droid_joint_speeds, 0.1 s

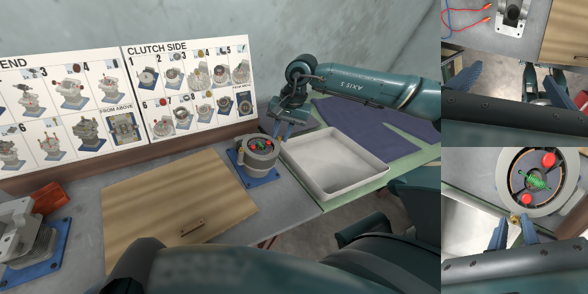R joints 87 72 -87 106 -91 91 84, 425 -369 945, 0 0 -100, 77 63 0, 25. L joints 130 78 -94 124 -63 114 -129, 299 330 1127, 0 0 -100, 0 -100 0, 110. Torso joints 380. Base. Camera 105 -31 1311, 66 -27 -70, -37 -93 0

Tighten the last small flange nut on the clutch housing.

[0.27, 0.01, -0.34, 0.00, 0.05, -0.10, -2.25, 0.77, 0.00, 0.00, 0.00, 0.00, 0.00, 0.00, 0.00, 0.00, 0.000, 0.000, 0.000, 0.00]
